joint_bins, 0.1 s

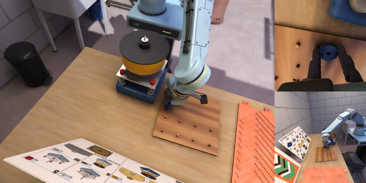R joints -36 60 -16 69 -10 61 71, 644 276 24, 7 -14 -99, -90 -44 0, 29. Torso joints 541. Base. Camera 1016 275 605, -55 -19 -82, -37 93 3

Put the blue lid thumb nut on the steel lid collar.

128 126 128 128 127 130 127 0 128 128 128 128
